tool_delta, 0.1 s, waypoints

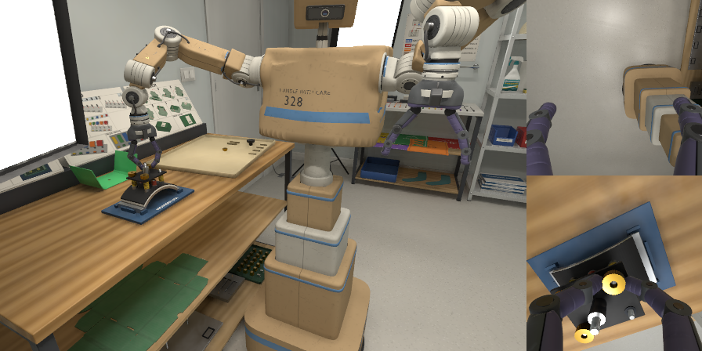R -411 360 992, 0 100 0, 80 0 61, 20, tips 0 -19 145, 0 17 145. L 330 201 596, 0 100 0, -90 0 44, 126, tips 0 75 146, 0 -74 147. Base. Camera 485, -1 38 93, 100 2 0

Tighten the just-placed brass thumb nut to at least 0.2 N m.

R500500500500500582485t500510496i500484494 L500500500500500500500 B500500500
